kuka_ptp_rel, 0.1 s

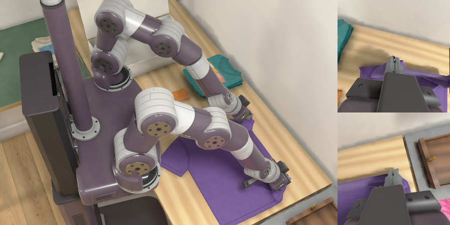R joints 7 21 89 42 135 15 -149, 552 -207 79, 63 11 -77, 17 -99 0, 4. L joints -30 12 84 52 -87 27 124, 510 45 134, 62 17 -77, 25 -97 -1, 5. Torso joints 770. Base. Camera -11 -793 1313, 16 61 -78, 97 -26 0

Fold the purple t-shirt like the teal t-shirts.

R: PTP_REL {A1 0.05, A2 -0.06, A3 1.05, A4 -1.22, A5 0.84, A6 0.45, A7 -0.85}
R: GRIP(6.6)
L: PTP_REL {A1 0.32, A2 -0.45, A3 0.99, A4 -0.90, A5 -1.17, A6 0.01, A7 0.87}
L: GRIP(6.9)
